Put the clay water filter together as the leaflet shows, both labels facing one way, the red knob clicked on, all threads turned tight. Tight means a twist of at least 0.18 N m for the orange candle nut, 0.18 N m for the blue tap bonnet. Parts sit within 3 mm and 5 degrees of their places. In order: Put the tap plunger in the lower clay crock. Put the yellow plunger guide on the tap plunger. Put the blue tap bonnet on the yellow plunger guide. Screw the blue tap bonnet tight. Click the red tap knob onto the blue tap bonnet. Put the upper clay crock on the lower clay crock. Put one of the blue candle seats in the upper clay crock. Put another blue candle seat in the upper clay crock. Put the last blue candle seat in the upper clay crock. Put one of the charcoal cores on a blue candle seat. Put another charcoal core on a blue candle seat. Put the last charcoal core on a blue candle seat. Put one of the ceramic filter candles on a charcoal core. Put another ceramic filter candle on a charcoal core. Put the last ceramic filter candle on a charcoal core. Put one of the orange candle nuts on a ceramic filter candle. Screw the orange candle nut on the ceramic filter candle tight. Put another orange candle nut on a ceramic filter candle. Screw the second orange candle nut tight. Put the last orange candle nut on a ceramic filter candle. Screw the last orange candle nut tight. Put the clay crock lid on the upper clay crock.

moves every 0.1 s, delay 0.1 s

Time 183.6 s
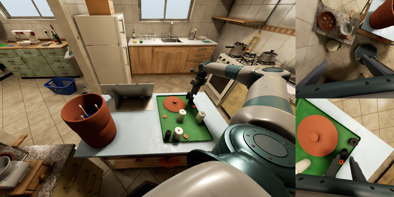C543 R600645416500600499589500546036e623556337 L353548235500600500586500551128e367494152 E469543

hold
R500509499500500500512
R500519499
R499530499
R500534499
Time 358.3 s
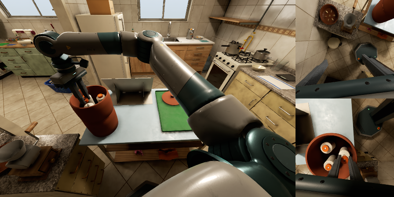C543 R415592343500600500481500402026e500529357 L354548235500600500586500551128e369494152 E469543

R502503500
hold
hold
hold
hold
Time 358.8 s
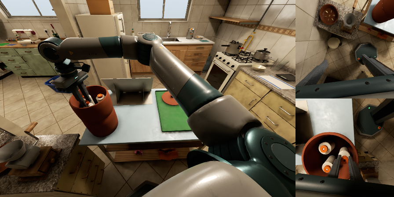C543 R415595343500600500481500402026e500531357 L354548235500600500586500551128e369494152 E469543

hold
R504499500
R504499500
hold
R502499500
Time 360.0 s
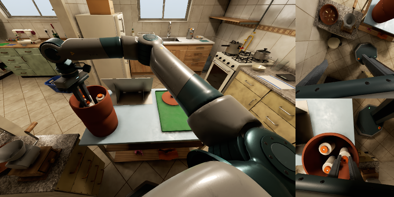C543 R415596344500600500481499402026e500531358 L354548235500600500586500551128e369494152 E469543

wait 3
R501499499
hold
hold
R501500499
hold
R501502499
R501504499
R502506499
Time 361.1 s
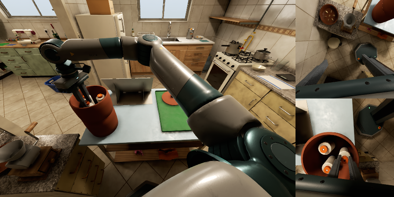C543 R415596343500600500481499402026e500532357 L354548235500600500586500551128e369494152 E469543

R502506499
R502507499
hold
R501503500
hold
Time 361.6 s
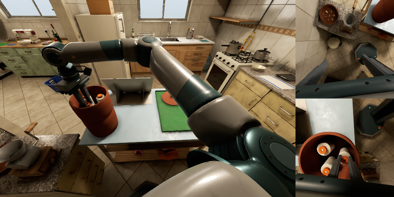C543 R415599343500600500481500402026e500533358 L354548235500600500586500551128e369494152 E469543

hold
hold
hold
R501500498500523500500
R501500497500547500500
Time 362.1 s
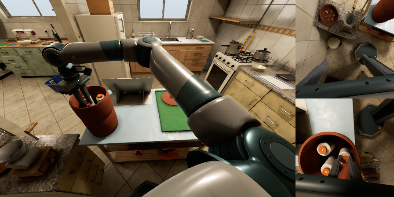C543 R415599343500600500480500402026e499534358 L354548235500600500586500551128e369494152 E469543

R500500497500566500500
R500500497500572500500e496490496
R499500497500573500500
R499500497500573500500
R499500497500573500500
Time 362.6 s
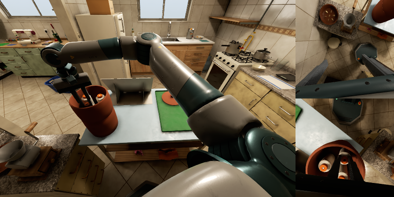C543 R414599343500600500410500457026e499530357 L353548235500600500586500551128e369494152 E469543

R498500498500573500500
R498500498500573500500e495488494
R498500499500573500500
R498500499500573500500
R498500500500573500500
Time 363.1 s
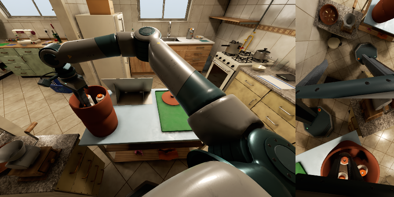C543 R413599343500600500418500557026e498526355 L353548235500600500586500551128e369494152 E469543

R499500500500573501500
R500501501500574501500
R501501501500574501500e497487494
R501501501500574501500
R502501501500573500500
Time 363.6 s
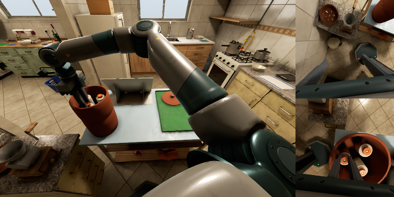C543 R413599344501600500509500600025e497521353 L354548235500600500586500551128e369494152 E469543

R502501501500573500500
R503501500500573500500
R503501500500573500500
R503501499500573500500e496482490
R503501499500573500500
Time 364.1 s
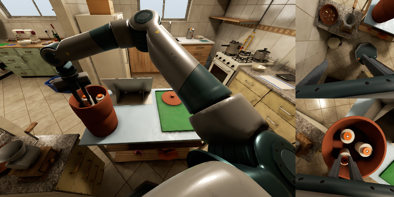C543 R413599345500600500591500542025e497515350 L353548235500600500586500551128e369494152 E469543

R503501498500573500500
R503501498500573500500
R503501497500574500500
R502501497500570500500
R502501497500550500500
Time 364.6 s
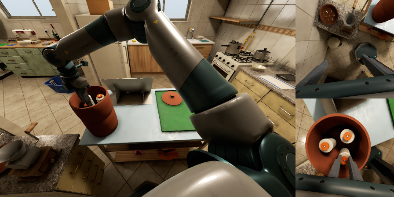C543 R415600345500600500581500442025e496506346 L353548235500600500586500551128e368494152 E469543

R501501498500527500500
hold
hold
hold
hold
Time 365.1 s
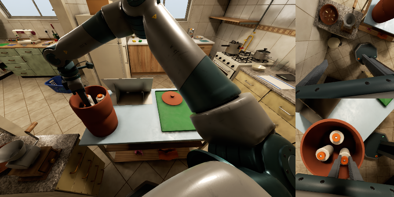C543 R415600345500600500557500418025e495502343 L353548235500600500586500551128e368494152 E469543

R501499500500500500500
hold
hold
hold
R502499500500500500500
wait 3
R501499500500500500511
hold
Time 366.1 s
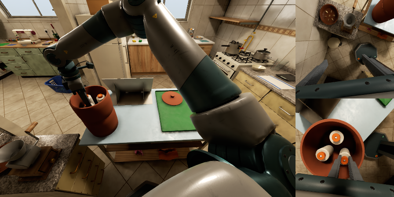C543 R415600345500600500557500418027e496502343 L354548235500600500586500551128e369494152 E469543

hold
R502499499
R502499498500494500500e500509505
R500500498500473500500e501521513
R499501499500450500500
R498501500500434500500
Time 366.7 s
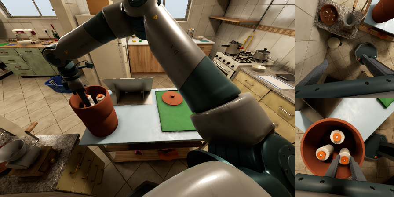C543 R415599344500600500563500423036e496504345 L354548235500600500586500551128e369494152 E469543

R498500500500428500500
R499499499500426500500
R500499498500426500500
R501499498500426500500
R501499498500426500500
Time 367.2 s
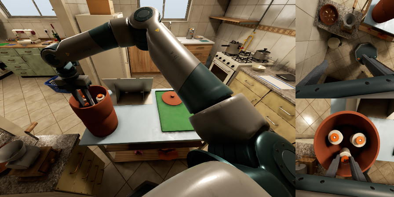C543 R414600344500600500599500511036e497514350 L354548235500600500586500551128e369494152 E469543

R502499498500425500500
R502499499500425500500
R503499499500425500500e500514505
R502499499500426500500
R502499499500426500500
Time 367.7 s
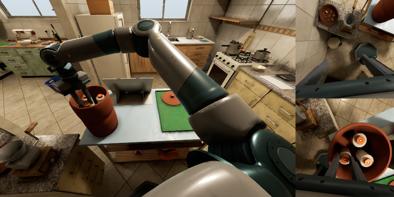C543 R414600343501600500537499593036e498521354 L354548235500600500586500551128e369494152 E469543

R501499499500426500500
R502499500499426500500
R502499500499426500500
R502499500500425500500
R501499499500425500500e499512502
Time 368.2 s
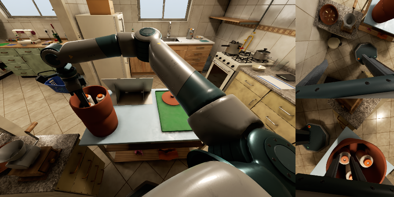C543 R414600344500600500437500578036e499527356 L354548235500600500586500551128e369494152 E469543

R502499499500425500500
R501499499500426500500
R502499499500426500500
R502499500500431500500e499508501
R502499500500451500500
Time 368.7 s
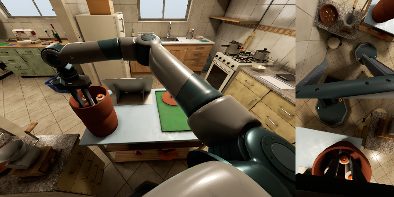C543 R414600343500600500402500482036e499532357 L354548235500600500586500551128e369494152 E469543

hold
hold
hold
hold
R501499499500500500464
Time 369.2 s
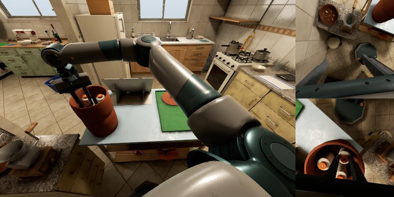C543 R414600343500600500418500442036e499533357 L354548235500600500586500551128e369494152 E469543

hold
R501499499
hold
hold
R501499499500515501500
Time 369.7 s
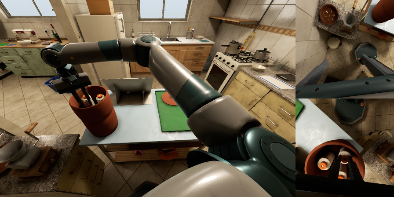C543 R414600343500600500418500442025e498533357 L354548235500600500586500551128e369494152 E469543

R501499499500538501500
R501499499500559500500
R501499499500570500500
R501499499500574500500e497490496
R501499499500575500500
